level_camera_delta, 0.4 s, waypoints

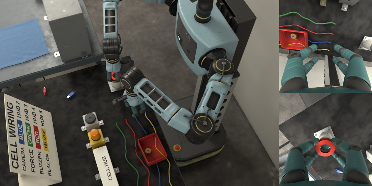R -141 1333 926, 0 100 1, -9 1 -100, 28, tips 18 -23 130, 19 22 130, -19 22 130, -19 -23 131. L -48 1272 718, 0 100 0, -49 0 87, 41, tips 19 28 131, 19 -28 132, -19 -28 131, -19 28 131. Base. Camera 2344, -2 85 53, 100 2 0

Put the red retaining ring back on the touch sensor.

R500507500498499500485t499509498i501483494m501482494r501520493 L500500501500500500499t500500500i500500500m500500500r500500500 B500500500
